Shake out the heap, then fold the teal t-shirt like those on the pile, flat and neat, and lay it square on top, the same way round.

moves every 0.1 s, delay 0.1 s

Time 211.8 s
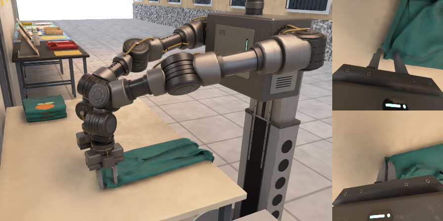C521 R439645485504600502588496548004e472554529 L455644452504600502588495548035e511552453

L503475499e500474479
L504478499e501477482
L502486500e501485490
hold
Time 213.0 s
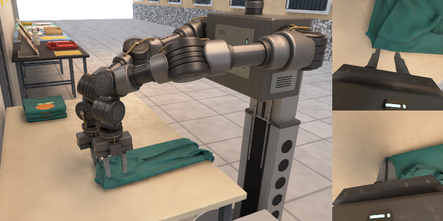C521 R439645485504600502588496548004e472554528 L466634454507600504595492531040e515538436

L530495506504517498500
L530496506503517497500
L531496505503518497500
L530495504503517498500
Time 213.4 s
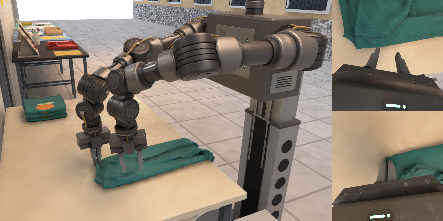C521 R439645485504600502588496548004e472554528 L478632456511599506599489507043e519534426

L530496504504517498500
L530496505504517497500
L530496505503517497500e507490488
L530496504503517497503e507491489
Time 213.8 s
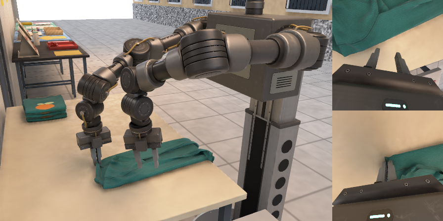C521 R439645485504600502588496548004e472554528 L490630458515599508598487483043e523531420

L531496504503517497500e507491489
L530498509505517498500
L531500519506518498500
L532504526507517497500
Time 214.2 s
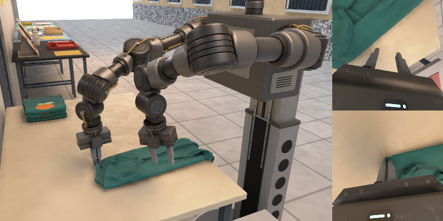C521 R439645485504600502588496548004e472554528 L503629462520598510590486459046e525530417

L532504529507517497500
L531504528508517497500
L532505528508518497500e495506506
L532505527508518497500
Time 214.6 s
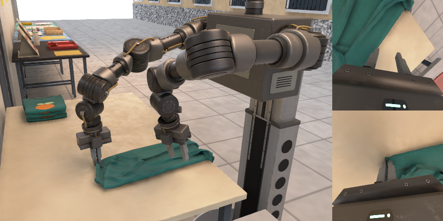C521 R439645485504600502588496548004e472554528 L516631474526595514576488436046e524533418

L532504528507517498500
L533504528507517498500
L532504528508517497500
L532504528508518497500
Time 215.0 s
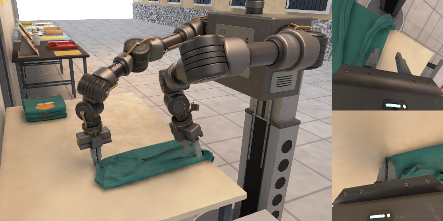C521 R439645485504600502588496548004e473554528 L530632486533593517558494419046e521537422

L532504527508517497500
L526503522506514498500
L512502511503507499500
hold
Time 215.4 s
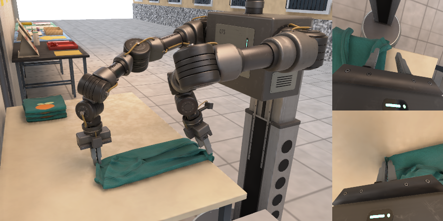C521 R439645485504600502588496548004e473554528 L539633494538591517541500409046e518542428

L499500499
hold
L500500500500501500500
L500500500502507502500
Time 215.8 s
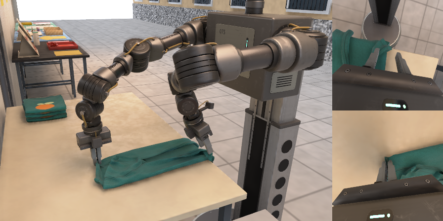C521 R439645485504600502588496548004e473554528 L539633494539591517541500409046e518542428

L501500500504513503497e497495505
L502499500505517504500
L502499501505517504500
L502499501505517504500
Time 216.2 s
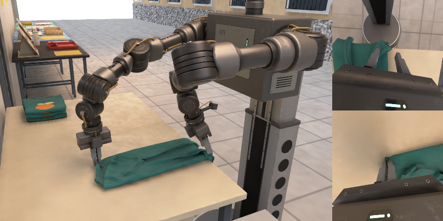C521 R439645485504600502588496548004e472554528 L540633494537592515521507403043e517540430

L502500500505517504500
L502500500505518504500
L501500500505517504500
L501499501505517504500
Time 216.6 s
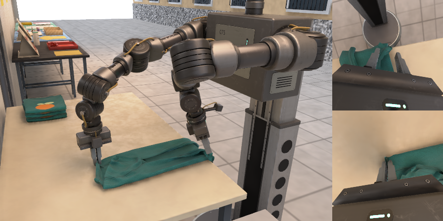C521 R439645485504600502588496548004e472554528 L541633495535593512496515401043e516539432

L501499501505517504497
L501499501505517504500e497495505
L502500500505518504500
L502500500505518504500
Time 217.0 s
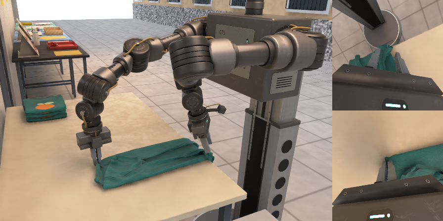C521 R439645485504600502588496548004e472554528 L542633495532594511471520406040e515537434

L501499501506517504500
L501499501506517503500
L502499501505517504500
L502500501505517504497
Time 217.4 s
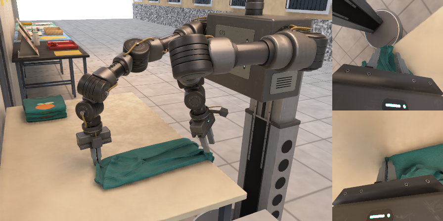C521 R439645485504600502588496548004e472554528 L543632495530595510448525418040e515537435

L501500501505517504500
L501499501505517504500e499496504
L501499501505517504500
L501499501505517504500
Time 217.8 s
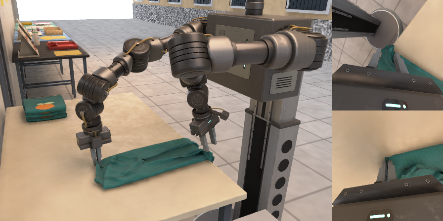C521 R439645485504600502588496548004e472554528 L543632496526596510428526435037e515536436

L502500501505517504500
L502500501505517504500
L501499501505517503500
L500499501503511502500
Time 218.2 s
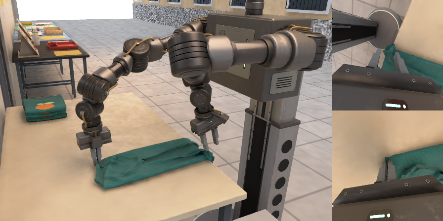C521 R439645485504600502588496548004e472554528 L544632496524597511414526456037e514536437

hold
hold
hold
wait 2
L501506497498497504500
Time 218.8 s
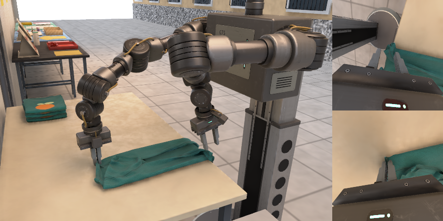C521 R439645485504600502588496548004e472554528 L544632496523597510412526460037e514536437

L503512494496495508500
L504515493495494510500
L503514493495494509500
L502513496496496506500
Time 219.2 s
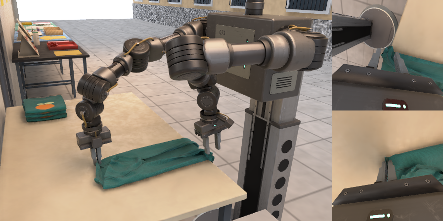C521 R439645485504600502588496548004e472554528 L546637494511599506413513452037e513540442

L500512498
L499512499e499508502
L499512499
L500512500
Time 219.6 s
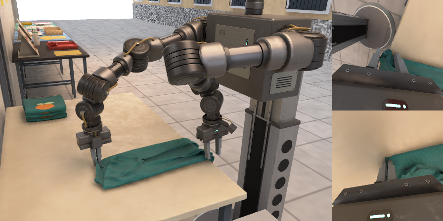C521 R439645485504600502588496548004e472554528 L546642493509600504414510451037e512543444

L500512500
L500507500
hold
hold
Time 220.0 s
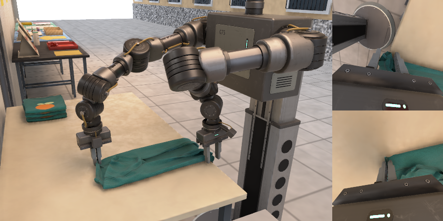C521 R439645485504600502588496548004e472554528 L546645494509600504414510451037e512547444

L499500500500500500463
hold
hold
hold
hold
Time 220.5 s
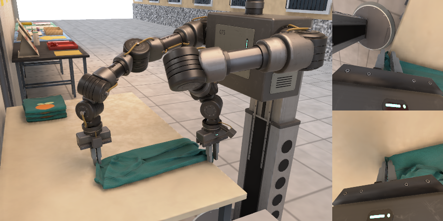C521 R439645485504600502588496548004e472554528 L546645494509600504414510451003e512547444

hold
hold
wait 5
L500497502500494498500
L501494504500487497500
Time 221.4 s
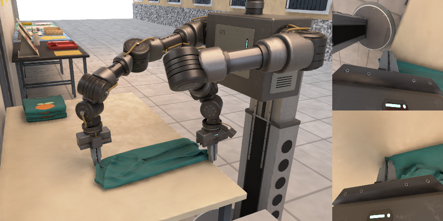C521 R439645485504600502588496548004e472554528 L546645494509600504414510450002e512546444

L501492505500484496500
L501492505499484496500
L500492505499484496500
L500493506499483496500
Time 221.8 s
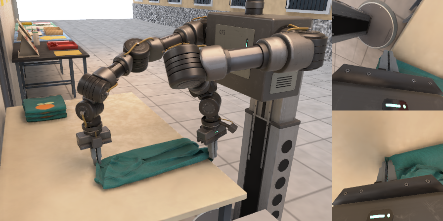C521 R439645485504600502588496548004e472554528 L546642496513599506427514433002e512544443

L500495507499483496500
L499497507498483497500
L499499508498483498500
L499499509498483498500
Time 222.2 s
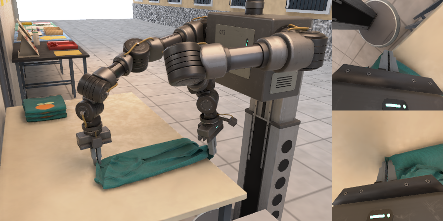C521 R439645485504600502588496548004e472554528 L546640498516598507446515417002e512543444

L499499509497483498500e497498509
L499499508497483497500e497495509
L499499508497484497500e498499507
L499499508498484498500e499501505
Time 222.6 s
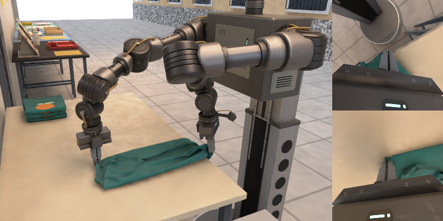C521 R439645485504600502588496548004e472554528 L546639502518598508468513406002e511543448

L499498508498483498500
L499499508497482498500
L498500508497482498500
L498502508497482498500
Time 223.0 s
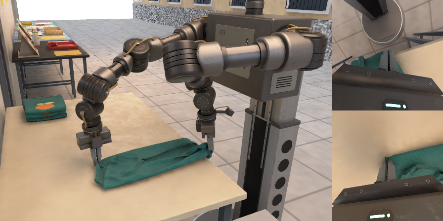C521 R439645485504600502588496548004e472554528 L546639505519598508492510401002e511543450

L497503507497481498500
L497503507496480498500
L497503507496480499500
L497503508496481499500
